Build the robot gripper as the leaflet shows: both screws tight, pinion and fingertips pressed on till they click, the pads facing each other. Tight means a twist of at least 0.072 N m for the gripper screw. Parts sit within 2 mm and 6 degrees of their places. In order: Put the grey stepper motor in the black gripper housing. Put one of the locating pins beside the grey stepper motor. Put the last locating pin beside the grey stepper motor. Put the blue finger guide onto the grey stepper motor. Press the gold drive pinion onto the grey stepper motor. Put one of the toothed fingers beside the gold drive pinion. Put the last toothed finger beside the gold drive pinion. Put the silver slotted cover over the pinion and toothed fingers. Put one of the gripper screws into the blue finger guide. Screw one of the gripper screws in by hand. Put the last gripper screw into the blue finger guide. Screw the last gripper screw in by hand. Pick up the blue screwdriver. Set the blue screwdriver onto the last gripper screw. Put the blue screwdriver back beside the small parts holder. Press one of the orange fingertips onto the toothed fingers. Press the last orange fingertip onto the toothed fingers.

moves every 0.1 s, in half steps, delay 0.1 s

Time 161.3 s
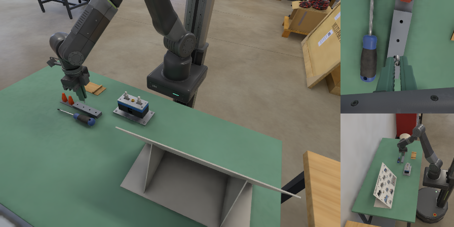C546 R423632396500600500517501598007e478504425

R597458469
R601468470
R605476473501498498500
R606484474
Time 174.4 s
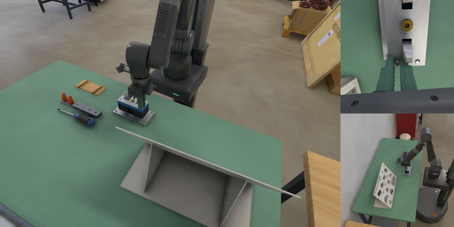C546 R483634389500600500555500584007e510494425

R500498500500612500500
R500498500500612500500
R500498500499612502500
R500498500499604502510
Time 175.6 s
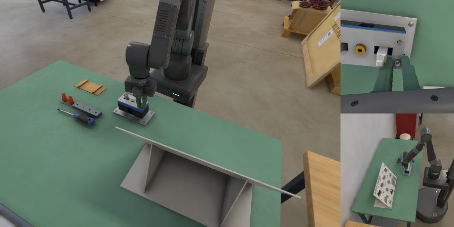C546 R483633388500600500600500490012e510494425

R502498501500392500500
R500498500500388500500
R500500500499388502500
R499500502499388502500
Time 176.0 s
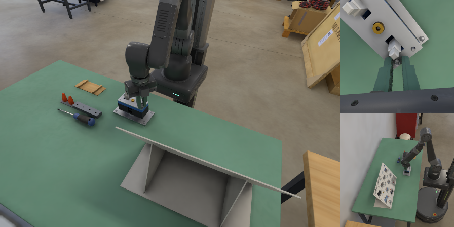C546 R483633388500600499575500566012e510494425

R500498503502388501500
R500498503502396501487
R502500501500434500500
hold
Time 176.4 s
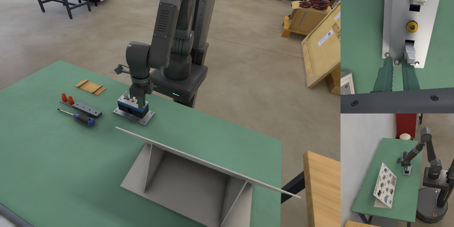C546 R483633389500600500515500599012e511494425

hold
hold
hold
R499498502500508500500
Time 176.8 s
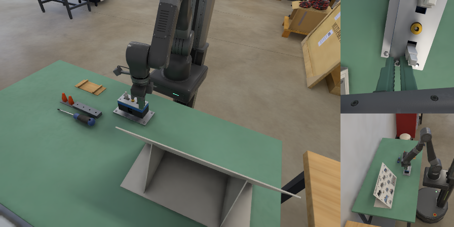C546 R483633388500600500514500599007e511494425

R499498502500546500500
R499498502500588500500
R499498502500608500500
R500498500500610500500
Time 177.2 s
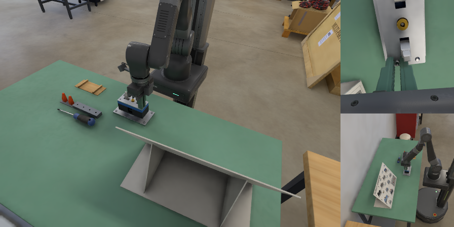C546 R483633388500600500563500577007e510494425

R500498500500612500500
R500498503500612500500
R500498503500612500500
R500498503500604500510
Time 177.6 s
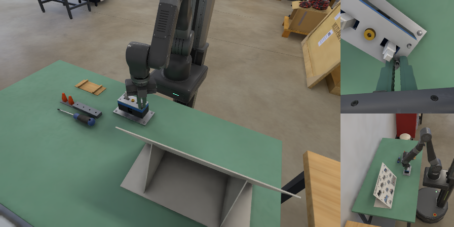C546 R483633388500600500600500505007e510494425

R499498502500566500505
hold
hold
hold
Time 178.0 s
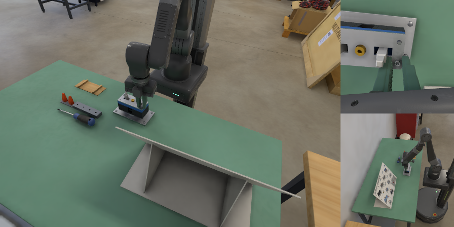C546 R483633389500600500597500476012e510494425

R502500501
hold
hold
hold
R500498503500454500500
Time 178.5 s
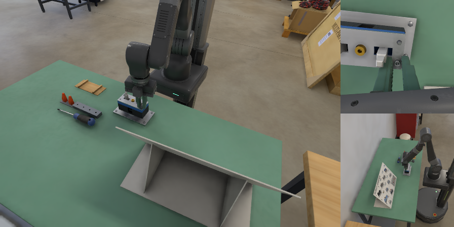C546 R483633388500600500597500476012e510494425

R502498501500408500500
R500500500500390500500
R500500500500388500500
R499500502500388500500
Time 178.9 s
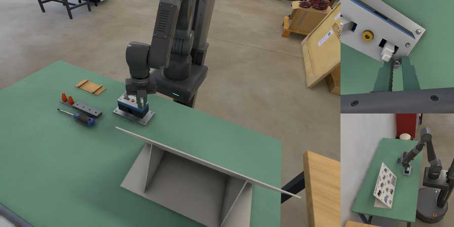C546 R483633388500600500592500539012e510494425

R500498503499388502500
R500500503499388502500
R500500500500396500487
R500500500500436500500
